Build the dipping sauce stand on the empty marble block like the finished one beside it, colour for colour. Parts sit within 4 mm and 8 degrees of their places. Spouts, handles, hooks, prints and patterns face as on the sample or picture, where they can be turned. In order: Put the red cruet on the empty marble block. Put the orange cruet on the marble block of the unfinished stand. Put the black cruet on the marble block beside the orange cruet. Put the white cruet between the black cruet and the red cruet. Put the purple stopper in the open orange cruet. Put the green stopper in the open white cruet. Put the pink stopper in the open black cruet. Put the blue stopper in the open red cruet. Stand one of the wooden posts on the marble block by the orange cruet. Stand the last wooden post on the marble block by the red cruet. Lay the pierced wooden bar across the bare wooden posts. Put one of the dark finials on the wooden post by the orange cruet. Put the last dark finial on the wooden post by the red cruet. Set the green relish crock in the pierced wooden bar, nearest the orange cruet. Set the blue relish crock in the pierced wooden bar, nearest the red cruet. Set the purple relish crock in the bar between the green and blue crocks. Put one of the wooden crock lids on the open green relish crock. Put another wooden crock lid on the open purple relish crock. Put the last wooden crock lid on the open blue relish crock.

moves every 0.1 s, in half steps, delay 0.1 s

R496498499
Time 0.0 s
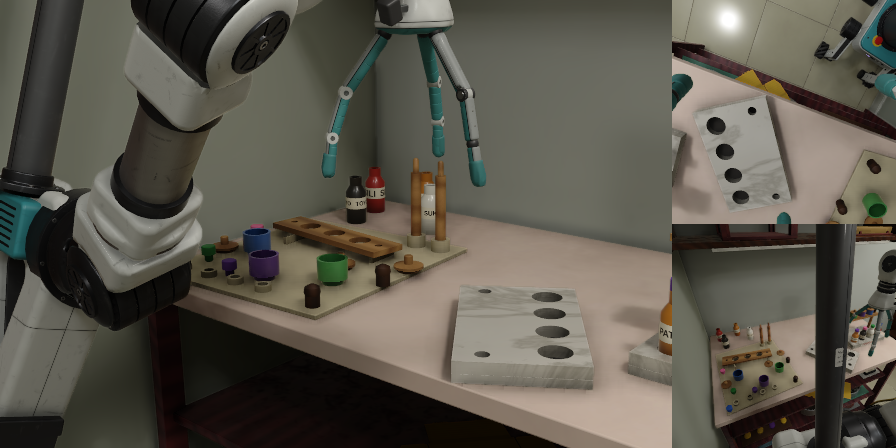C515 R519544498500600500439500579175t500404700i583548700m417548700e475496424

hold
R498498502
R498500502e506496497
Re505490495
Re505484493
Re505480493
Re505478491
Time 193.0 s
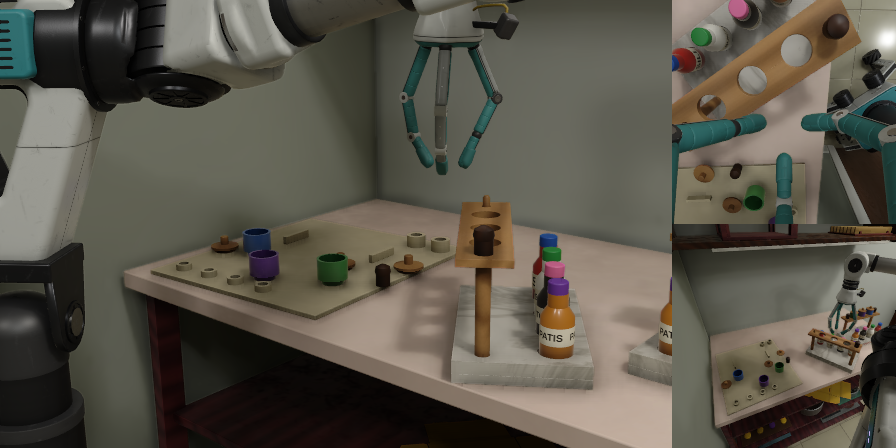C515 R530550531498600503406499467037t500475699i521513699m479512699e536484441

R456534627505450497500
R456538627505450497500
R455542625503450496500
R457546621503448496500
R458550619503448496500
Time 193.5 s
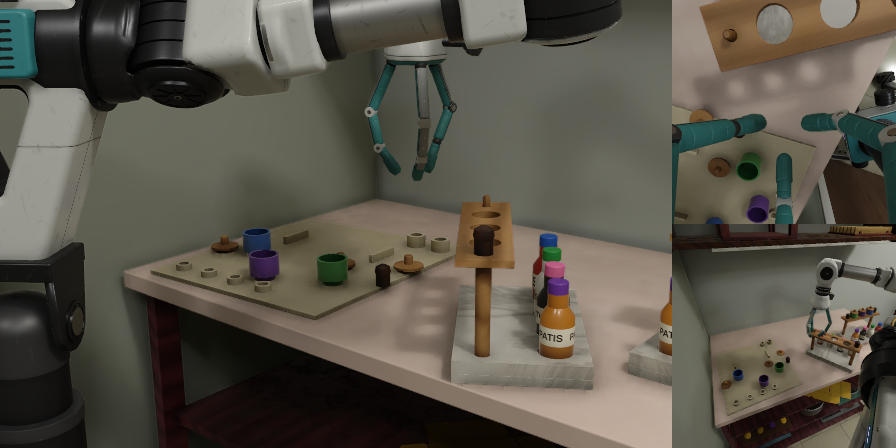C515 R523557556498600504423502437037t500475699i521513699m479513699e550496469

R460558614505448495500
R461568606505450495500
R468580586505452495500
R475592563503454494500
R485604536503454496500
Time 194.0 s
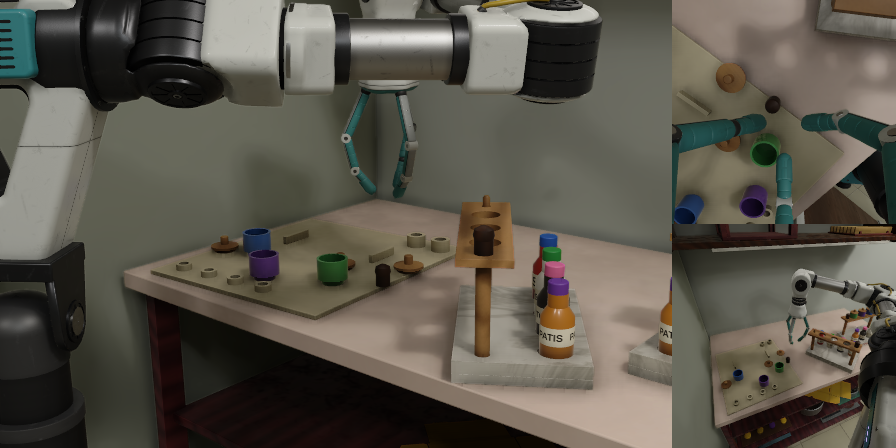C515 R515571580499600506452505413037t500475699i521513699m479513699e552515498

R492608517503456496500
R495598503503462496500
R496578499503470496500
R496550497
hold
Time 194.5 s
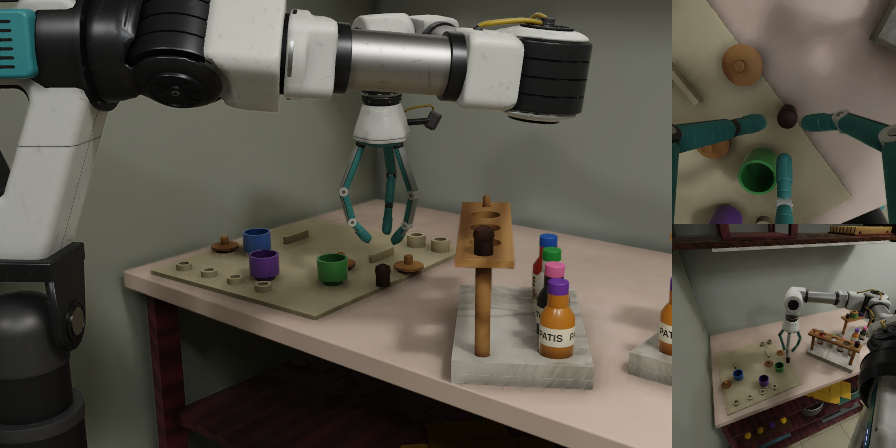C515 R514589584500600506475506403037t500475699i521513699m479513699e552519499

hold
R498500498
hold
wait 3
R497496495
hold
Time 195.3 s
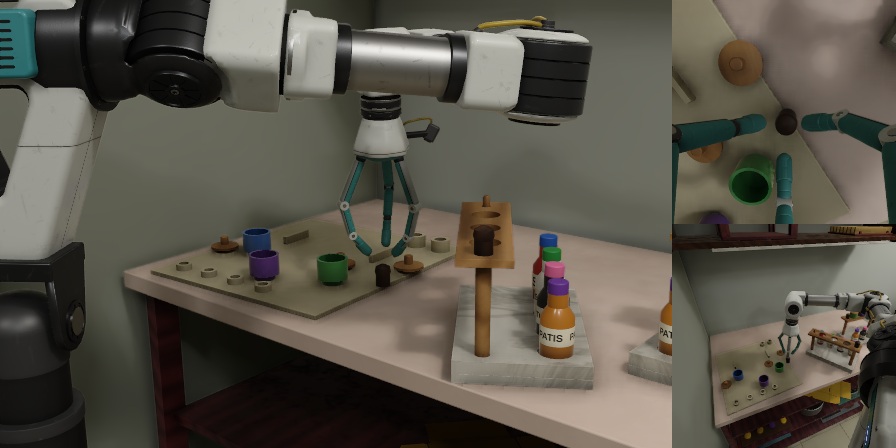C515 R514593584500600507479507403037t500475699i521513699m479513699e552519498

hold
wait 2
R498508500
R498520500
R498538500
R496548499
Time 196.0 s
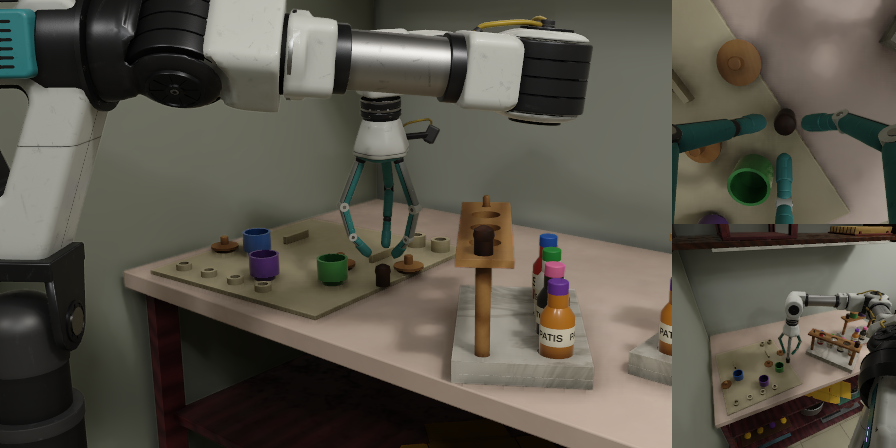C515 R514594583500600507478507403037t500475699i521513699m479513699e552520498

R496548497
R496540497
R498526498
hold
hold
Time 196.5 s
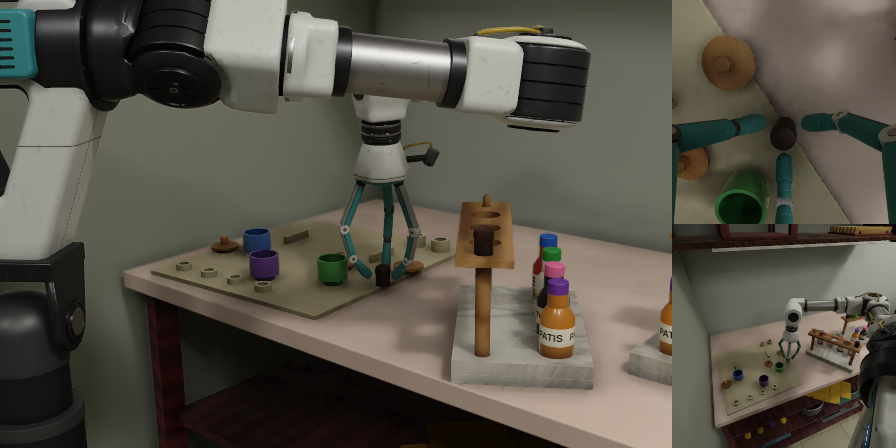C515 R514602583500600507479507403037t500475699i521513699m479513699e552521499

Rt500502500i498499500m502498500
Rt500504500i497498500m504497500
Ri497498500
Rt500504500i497498500m504498500
Rt500504500i497498500m504498500
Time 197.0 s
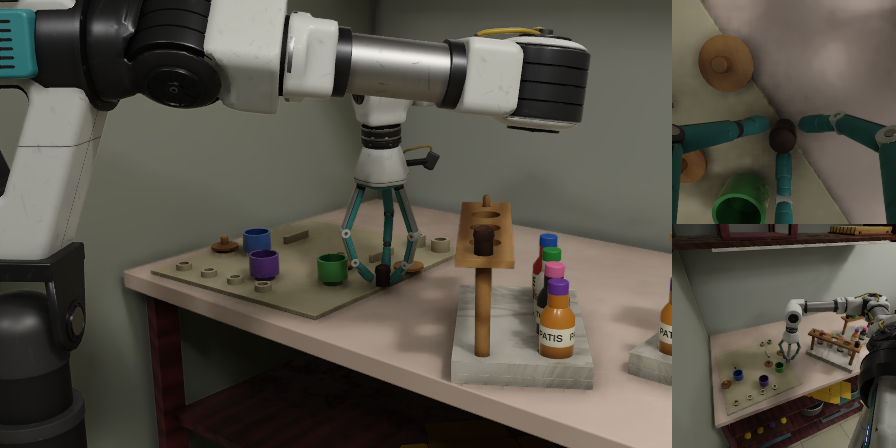C515 R514603583500600507479507403029t500479699i518511699m482510699e552521499

Rt500504500i497498500m504498500
Rt500504500i497498500m504498500
Rt500504500i497498500m504498500
Rt500499500i501500500m501500500
Rt500503499i495497498m505497498
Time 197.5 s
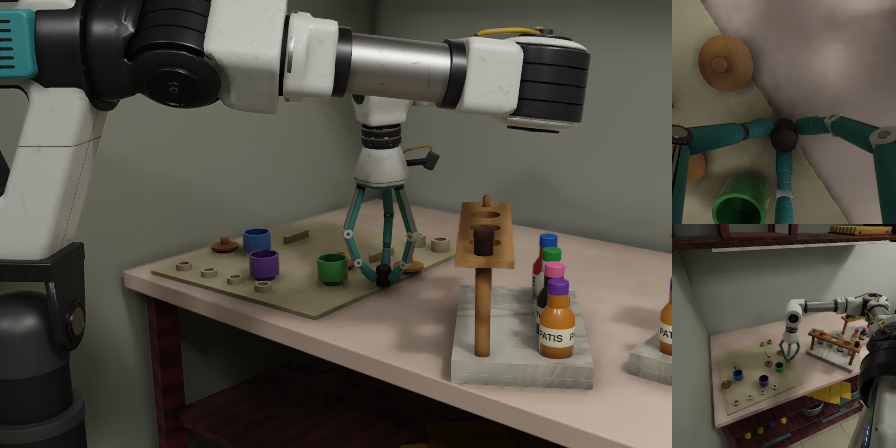C515 R514603583500600507479507403021t500483699i515509699m487508700e552521499

Rt500507497i490494496m510493495
Rt500509497i488494496m512493495
hold
hold
R498478500t500513496i483490494m517490493
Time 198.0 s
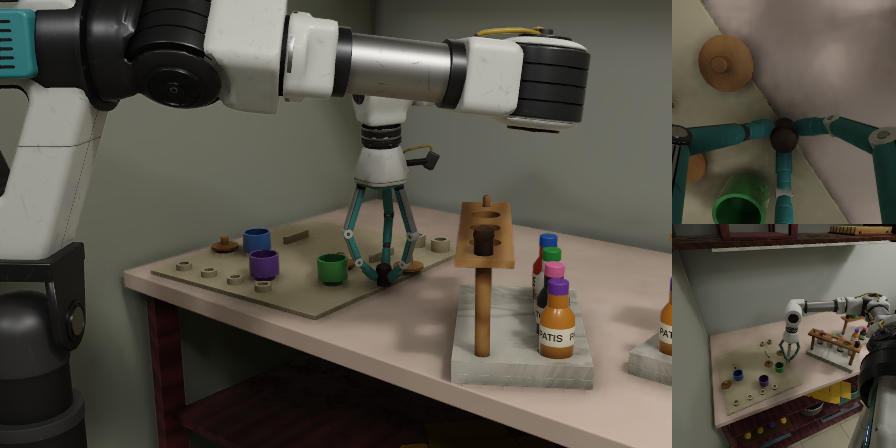C515 R514603583500600507479507403018t500484698i514508699m488507699e552521499

R498456500500504500500t500518494i477486490m523487490
R498424498500508500500m524486489
R501404494500514502500
R519390482498518502500
R539386469498522502500
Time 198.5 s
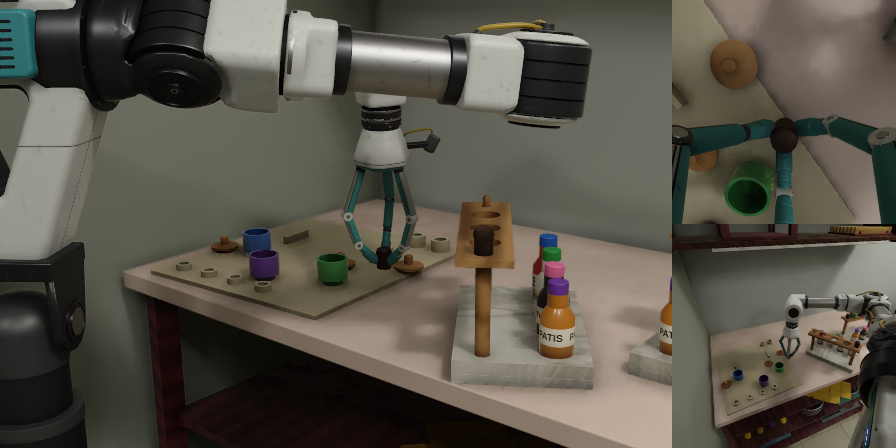C515 R514594583500600507475507403016t500485698i513508698m489507699e552519498

R561386452498524502500
R577390438498526500500
R588396429496526501500
R593400426496526501500e493426406
R597406424496526501500e488438410
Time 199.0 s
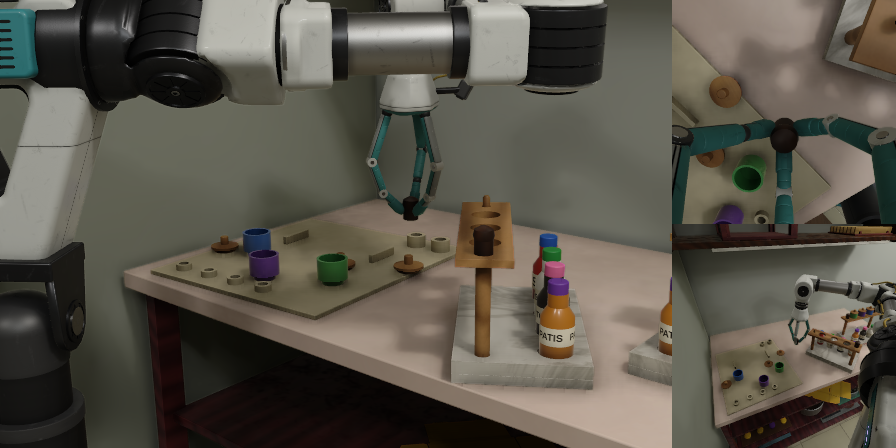C515 R528571573500600505458505409016t500485698i513508698m489507699e553505483

R595412426498526500500e484444413
R584430435498522500500
R566452446498518500500
R541482467498512500500
R521504483498508500500
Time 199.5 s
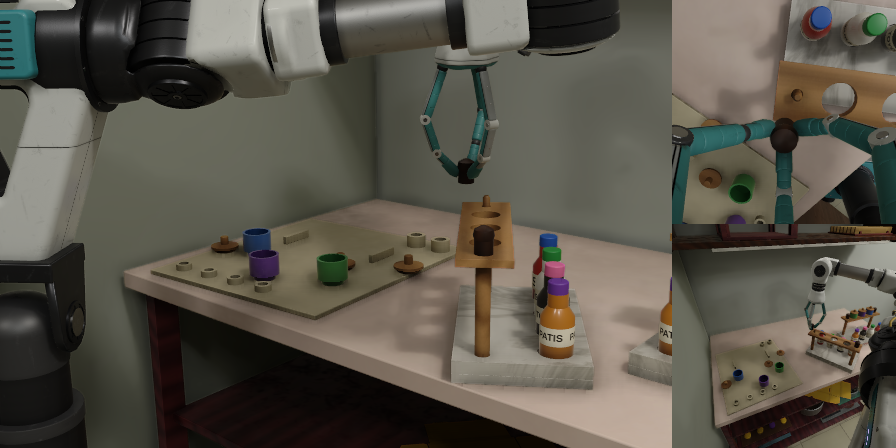C515 R545558561500600504445503417016t500485698i513508698m489507699e550496469

R505512493
hold
hold
Ri478485490m522487490
hold
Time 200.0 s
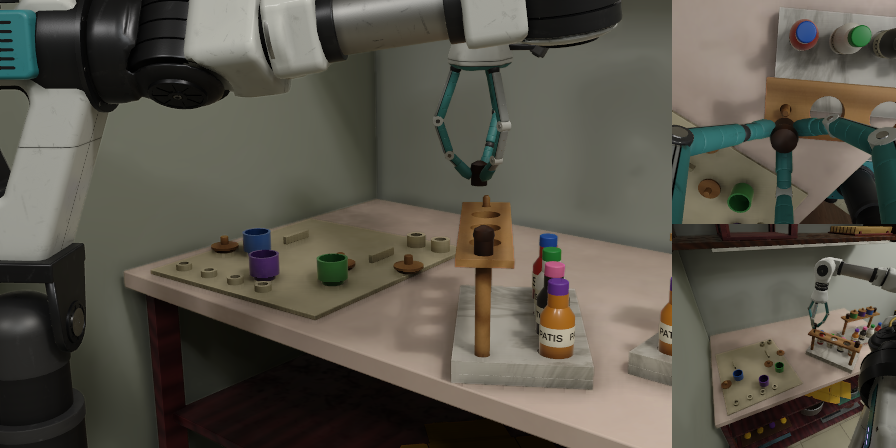C515 R546559559500600503443503418016t500485698i513508698m489507699e550495468

hold
R502502498
R508506499498500500500
R512510498
R514510498498500502500
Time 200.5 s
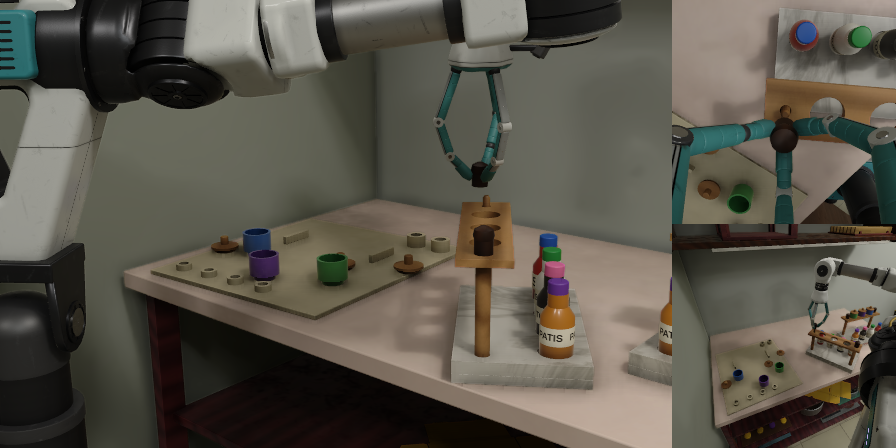C515 R547560559501600503443503418016t500485698i513508698m489507699e550495468

R510510497
R505510497
R500510498
R498512500
R496512499
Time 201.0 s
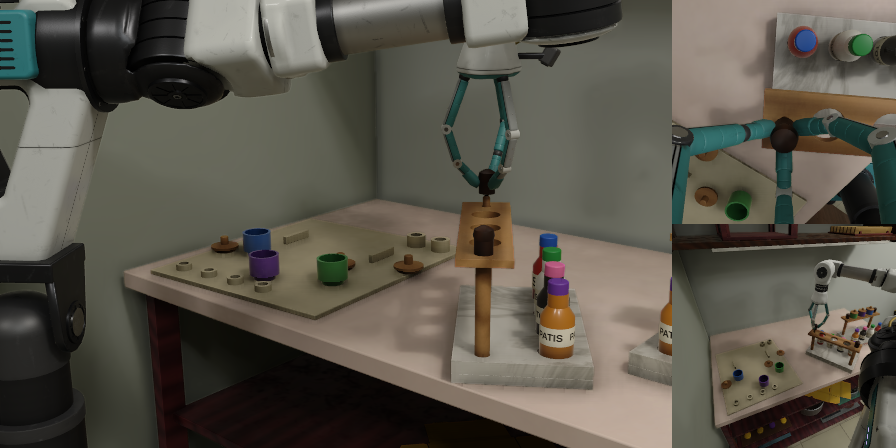C515 R549562559500600502443501418016t500485698i513508698m489507699e550495469

R496514499
R496514497
R498516498t500519493i476485489m523485489
R498518498t500521492i473484488m525484488
R498520498
